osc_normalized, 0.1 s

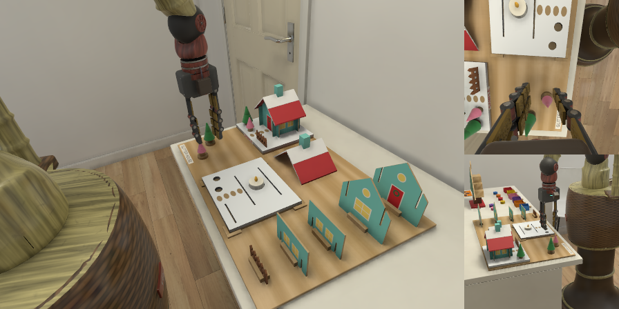R 340 343 110, 0 -1 -100, -95 -32 0, 43. Camera 338 -312 475, 8 82 -57, 98 -17 -11

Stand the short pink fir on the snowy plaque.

[-0.038, 0.061, -0.021, 0.000, -0.005, -0.040, 0.35]
